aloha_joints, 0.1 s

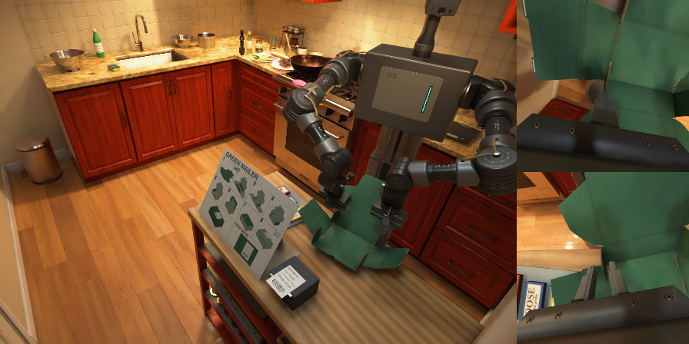R joints 84 5 -118 81 -65 25 -8, 418 -68 98, -46 4 -89, 10 100 -1, 24. L joints 81 15 -113 103 -68 -8 -9, 419 118 84, -10 0 -100, -10 -99 0, 0. Torso joints 863. Base. Camera 1359 215 924, -66 -47 -58, -59 81 3
[1.421, 0.263, -1.969, 1.793, -1.184, -0.135, -0.158, 0.00, 1.463, 0.081, -2.054, 1.413, -1.137, 0.438, -0.135, 0.22, 0.863, 0.000, 0.000, 0.000]

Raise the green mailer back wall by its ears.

[1.408, 0.261, -1.976, 1.766, -1.173, -0.133, -0.181, 0.00, 1.514, 0.135, -1.988, 1.530, -1.153, 0.253, 0.108, 0.22, 0.862, 0.000, 0.000, 0.000]
